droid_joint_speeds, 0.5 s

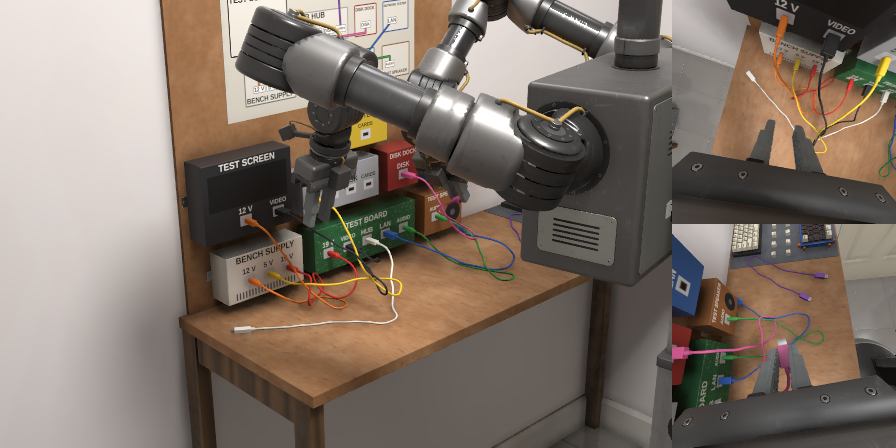R joints 120 -8 -135 108 -72 25 99, 459 -184 176, -1 -58 -82, -100 1 0, 15. L joints 114 23 -111 113 -69 1 -7, 537 159 214, 26 -3 -96, -9 -100 0, 26. Torso joints 730. Base. Camera -489 1357 780, 60 -73 -35, -78 -63 -2

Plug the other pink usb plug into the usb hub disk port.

[0.10, -0.10, 0.02, -0.01, 0.04, -0.17, -0.40, 0.93, 0.00, 0.00, 0.00, 0.00, 0.00, 0.00, 0.00, 0.77, 0.000, 0.000, 0.000, 0.000]
